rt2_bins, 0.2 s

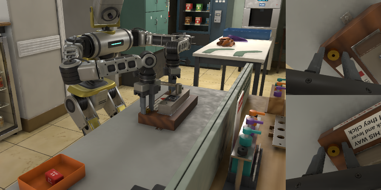R 478 -218 60, 0 -1 -100, 10 100 0, 38. L 428 53 63, 1 0 -100, 74 -67 0, 38. Base. Camera 1082 -1039 493, -57 75 -34, 79 61 0

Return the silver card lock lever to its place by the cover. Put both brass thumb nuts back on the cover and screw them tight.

0 128 128 128 128 128 128 167 128 128 127 128 128 128 167 128 128 128
